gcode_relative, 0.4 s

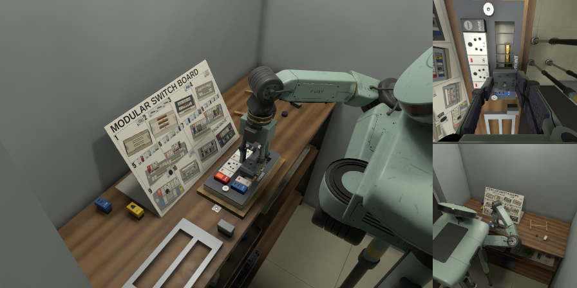R 500 -73 914, 0 9 -100, -100 -1 0, 44. Base. Camera 235 497 1566, 41 -60 -69, -82 -57 1

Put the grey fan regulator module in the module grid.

G91 G1 X0.1 Y0.0 Z-5.6 A0.0 B0.0 C0.0 S32.8
